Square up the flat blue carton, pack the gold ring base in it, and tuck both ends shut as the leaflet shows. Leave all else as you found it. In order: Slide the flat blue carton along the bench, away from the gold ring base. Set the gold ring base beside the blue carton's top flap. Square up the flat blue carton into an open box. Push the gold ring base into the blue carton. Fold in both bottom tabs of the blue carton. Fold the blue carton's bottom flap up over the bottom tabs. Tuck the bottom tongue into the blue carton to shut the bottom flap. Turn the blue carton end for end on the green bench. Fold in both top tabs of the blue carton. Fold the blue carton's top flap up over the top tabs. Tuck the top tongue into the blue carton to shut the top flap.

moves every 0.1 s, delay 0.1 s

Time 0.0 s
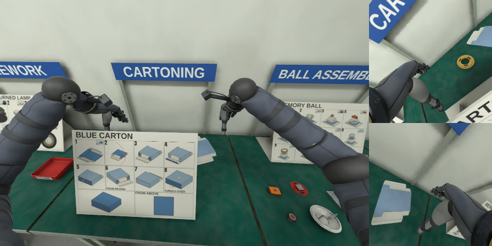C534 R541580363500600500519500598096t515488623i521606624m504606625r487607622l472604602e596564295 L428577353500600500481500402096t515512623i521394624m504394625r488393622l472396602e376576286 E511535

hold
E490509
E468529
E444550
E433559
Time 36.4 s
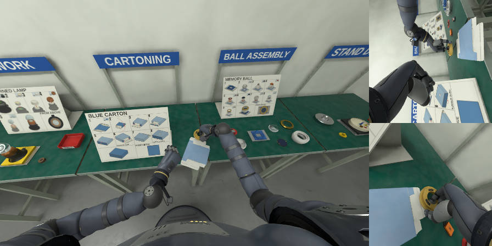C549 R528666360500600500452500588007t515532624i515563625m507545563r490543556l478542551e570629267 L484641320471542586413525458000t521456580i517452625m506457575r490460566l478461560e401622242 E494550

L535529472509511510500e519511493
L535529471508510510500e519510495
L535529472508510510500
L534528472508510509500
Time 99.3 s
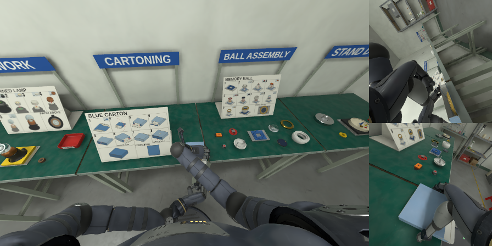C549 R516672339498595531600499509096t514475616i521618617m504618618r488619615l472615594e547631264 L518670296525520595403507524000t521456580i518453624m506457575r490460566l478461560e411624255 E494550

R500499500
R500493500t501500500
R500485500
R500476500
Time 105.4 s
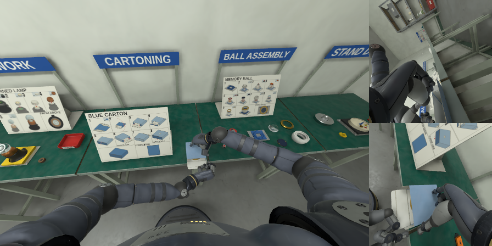C549 R520665338511599493420513559071t515488623i516605624m506543575r490540566l479539560e602603287 L533672322528520594404507527000t521456580i518453624m506457575r490460566l478461560e428623270 E494550

L486500503
L489500504
L493500507
L495501510
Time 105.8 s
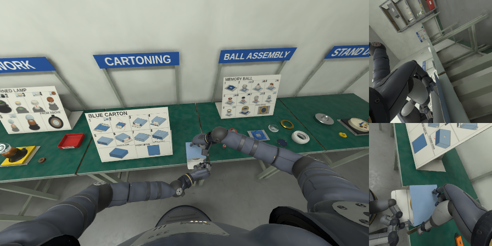C549 R520665338511599493420513559071t515488623i515605624m506543575r490540566l479539560e602603287 L527672324528520594404507528000t521456580i518453624m506457575r490460566l478461560e423622271 E494550

Ri500502499 L498501511
L500500510
L501500507
L501500504
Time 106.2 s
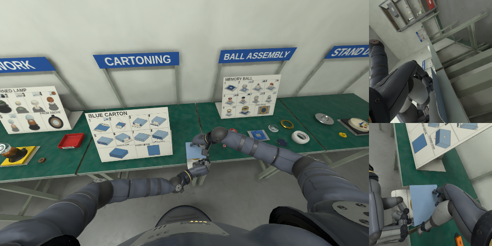C549 R520665338511599493420513559071t515488623i515605624m506543575r490540566l479539560e602603287 L526672328528519594404507527000t521456580i518453624m506457575r490460566l478461560e423620273 E494550

hold
L498500496
Ri500503499 L493500487
L482500480
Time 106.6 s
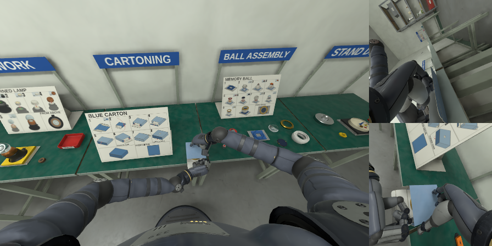C549 R520665338511599493420513559071t515488623i515605624m506543575r490540566l479539560e602603287 L526672327528520594404507527000t521456580i518453624m506457575r490460566l478461560e423620273 E494550

L468500477
L457499478
L451498482
L456497490
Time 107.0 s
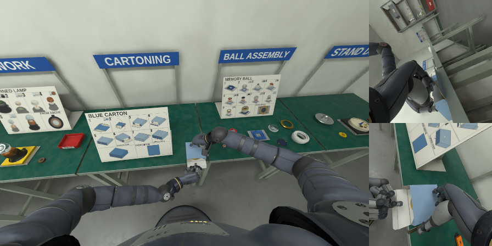C549 R520665338511599493420513559072t515488623i515607623m506543575r490540566l479539560e602603287 L509672317528520594404507527000t521456580i518453624m506457575r490460566l478461560e406617266 E494550

Ri501500500 L469499499
L482501507
L491502513
Ri501499500 L500503513
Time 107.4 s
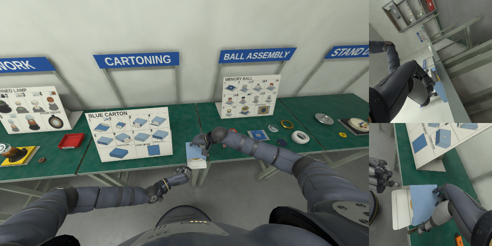C549 R520665338511599493420513559073t515488623i515607623m506543575r490540566l479539560e602603287 L499672318528520594404507527000t521456580i518453624m506457575r490460566l478461560e400613267 E494550

L509502509
Ri500499501 L513501506
L512501504
Ri500498501 L510500505
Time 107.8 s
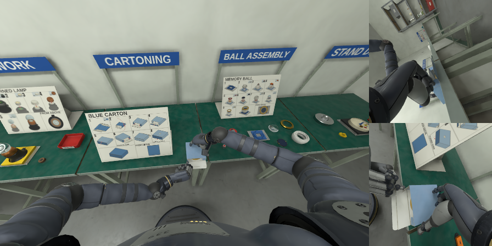C549 R520665338511599493420513559072t515488623i515607623m506543575r490540566l479539560e602603287 L503672321528520594404507528000t521456580i518454624m506457575r490460566l478461560e403614268 E494550

L507500508
L504500511
L501500512
Ri501498501 L499500510
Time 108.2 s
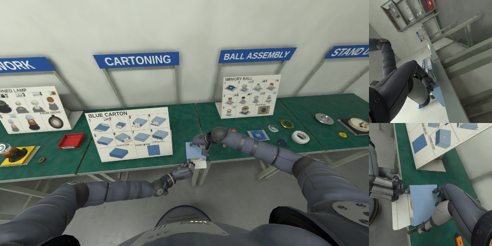C549 R520665338511599493420513559072t515488623i515607623m506543575r490540566l479539560e602603287 L505672325528520594404507527000t521456580i518454624m506457575r490460566l478461560e406615270 E494550

Ri501497501 L498500506
R500503499499503499500 L498500503
R498503497498509499500e497503500
R497504495498514498500 L502500497e502500502
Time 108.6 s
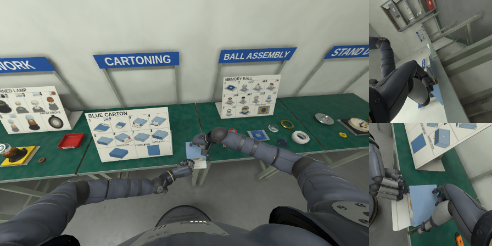C549 R519664338510599492422512561072t515488623i516606624m506543575r490540566l479539560e602603287 L505672327528520594404507527000t521456580i518453624m506457575r490460566l478461560e406614271 E494550

R496504494498516498500 L509500489
R496505494498516498500i499498500 L515501481502500500500
R496505494498516498500i499497500 L518503473505500500500
R497505495498513497500i499496501 L518505471506500500500
